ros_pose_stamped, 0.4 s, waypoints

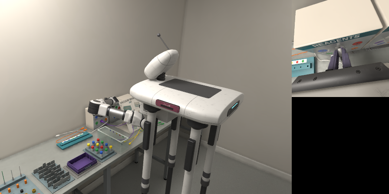R 837 -129 134, 63 0 -77, 0 -100 0, 12. Base. Camera -478 1000 966, 56 -75 -35, -79 -62 6
pose: {position: {x: 0.8374, y: -0.1292, z: 0.1338}, orientation: {x: -0.942, y: 0.000, z: -0.336, w: 0.002}}
gripper: {position: 0.0116}
base: {forward: 0.0000, left: 0.0000, turn_left: 0.000}

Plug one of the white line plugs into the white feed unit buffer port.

pose: {position: {x: 0.8492, y: -0.1287, z: 0.1338}, orientation: {x: -0.941, y: -0.001, z: -0.339, w: 0.002}}
gripper: {position: 0.0001}
base: {forward: 0.0002, left: 0.0000, turn_left: 0.000}
